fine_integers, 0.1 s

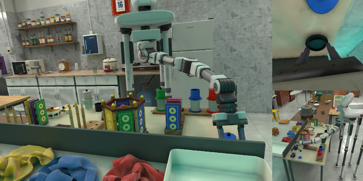R 962 263 31, 41 -1 -91, 3 100 1, 58. Base. Camera 1581 -62 416, -97 -3 -24, -1 100 -8
96194,26317,3060,424,27224,-15,5835,0,0,0

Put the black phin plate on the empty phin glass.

94257,25881,4860,1136,27205,-166,5346,3,3,2
